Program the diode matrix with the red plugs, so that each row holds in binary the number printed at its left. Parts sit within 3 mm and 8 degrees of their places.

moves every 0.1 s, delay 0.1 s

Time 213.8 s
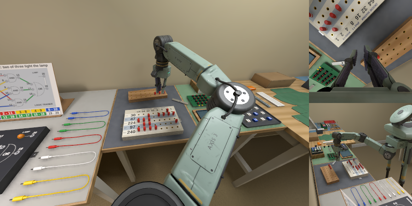C540 R509581385500600499418500557018e549546311 E492540

R485509538
R489512530502499500500
R494517519502499500500
R498520508
R500518501
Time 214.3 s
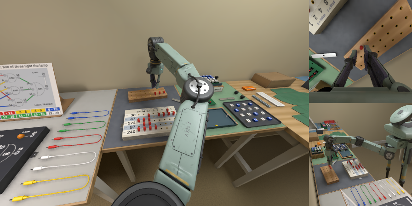C540 R504586400500600500416500555018e537549320 E492540

R501513500
R501508500500500500500
hold
R500501500
hold
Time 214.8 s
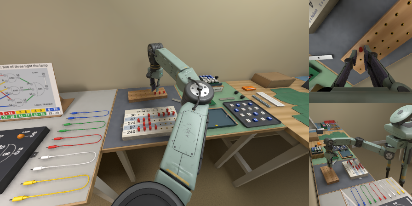C540 R503592401500600500416500555018e539551320 E492540

hold
R500505500
R500511499
R500515499
R500514500
R499511500
